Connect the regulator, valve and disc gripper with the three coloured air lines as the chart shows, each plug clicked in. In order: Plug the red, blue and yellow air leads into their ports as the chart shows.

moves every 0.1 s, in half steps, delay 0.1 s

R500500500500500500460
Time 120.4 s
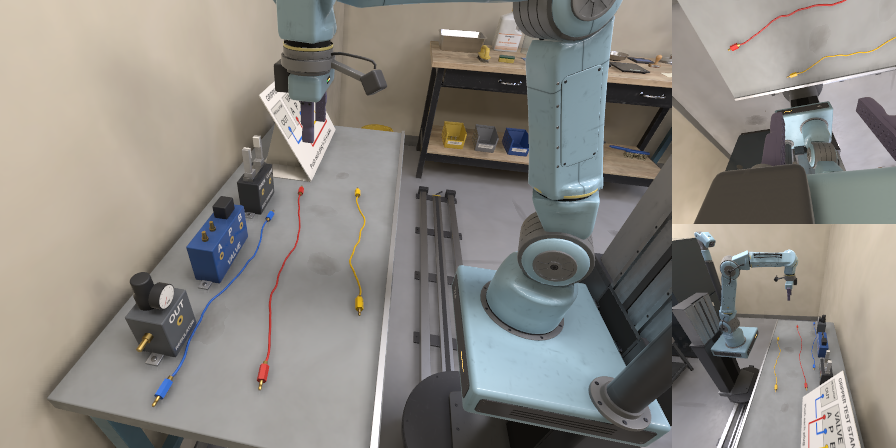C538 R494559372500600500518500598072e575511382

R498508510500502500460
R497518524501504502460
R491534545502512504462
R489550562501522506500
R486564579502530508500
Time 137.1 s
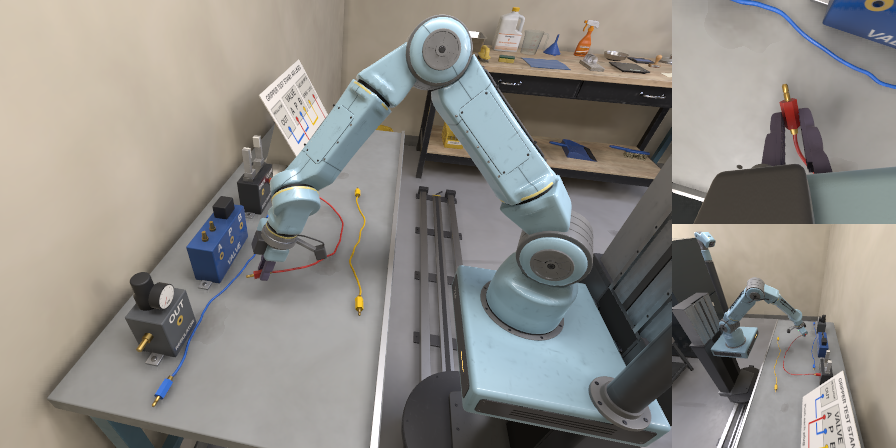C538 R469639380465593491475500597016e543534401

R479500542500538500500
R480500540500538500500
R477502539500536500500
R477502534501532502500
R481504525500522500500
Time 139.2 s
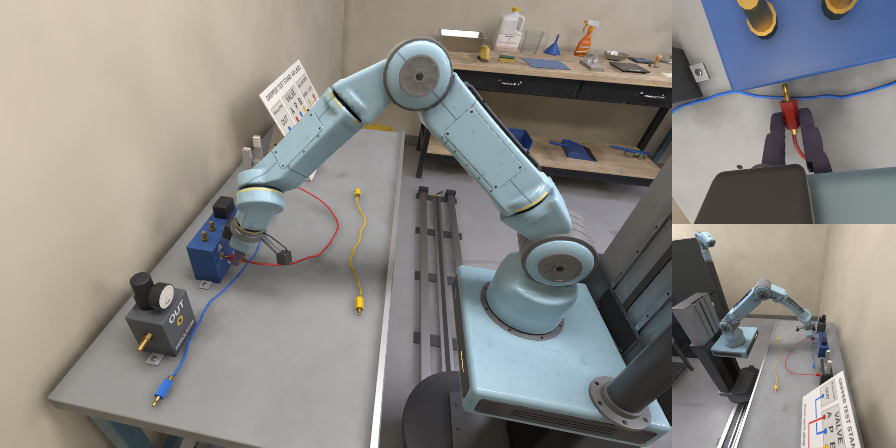C538 R453639389464593507519500598016e534539392

R477498503
R473500505
R478500505
R481502503501500502500
R494502501
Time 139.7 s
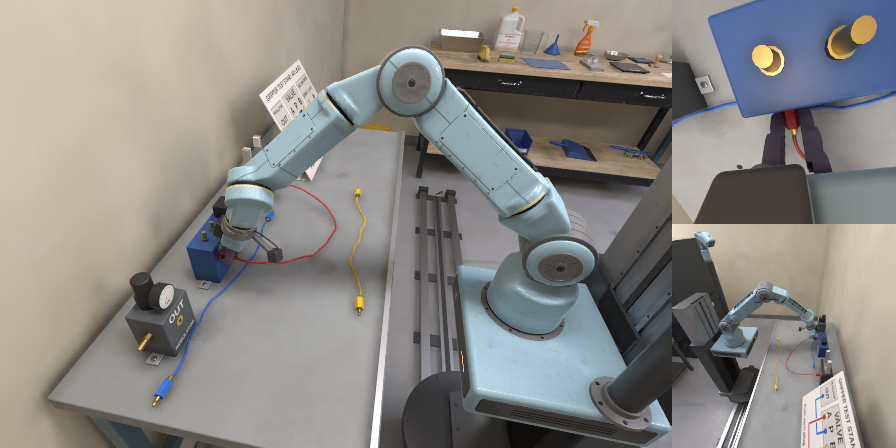C538 R449639390465594507520500598016e531542393

R503502501
R504500500
hold
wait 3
R504500500500500500512
hold
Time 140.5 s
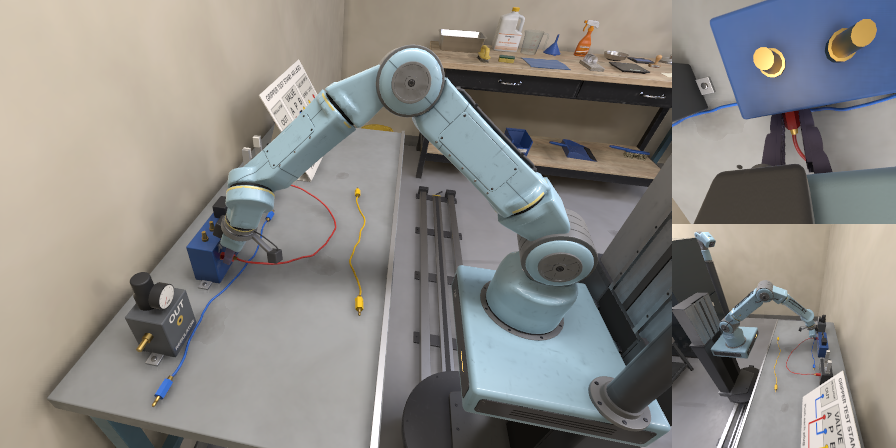C538 R449639390464593507519500598016e532542393

hold
hold
R506494499
R517482494
R521472480e521476494
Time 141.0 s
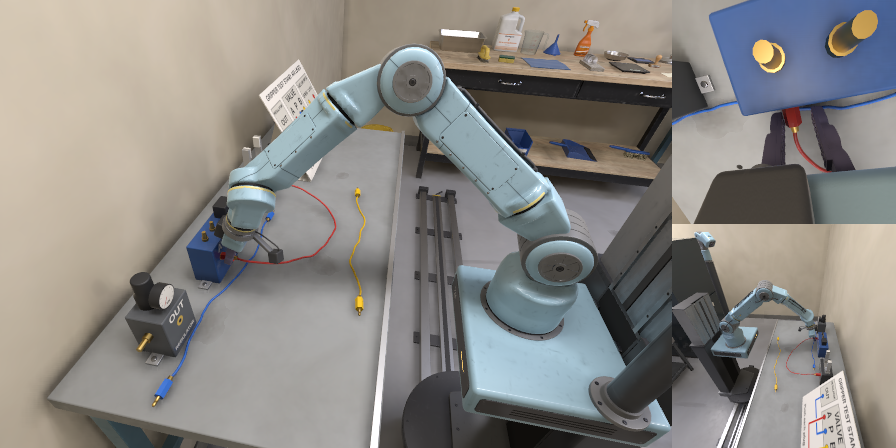C538 R450639389464593507519500598028e532541393

R518472457501500502500e519476479
R507480431e509480455
R496488408500500504500e497490437
R486498397501500506500e489500429
R479504394501500506500
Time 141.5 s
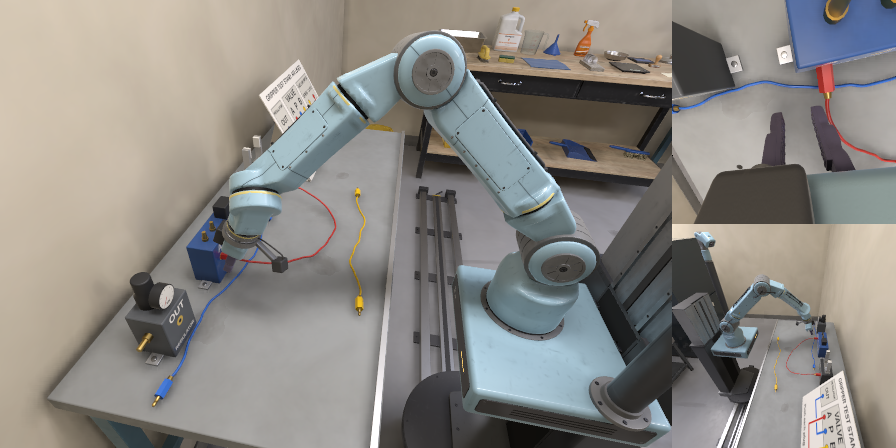C538 R452633375462592507519500598028e535536384

R476510396501500506500
R472514397501500506500
R470516398501500506500
R467520400501500506500
R469522413501500506500
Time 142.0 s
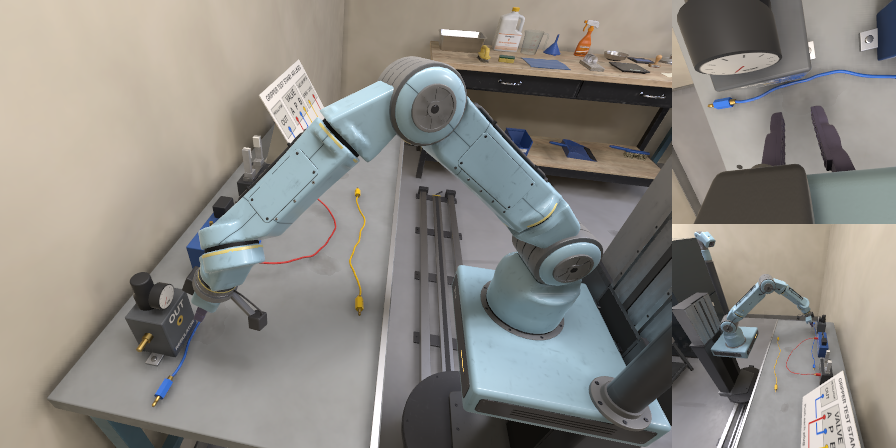C538 R445635347457590508519500598028e530541364

R474522432
R482518455
R487514475501498502500
R493510490
R496504497
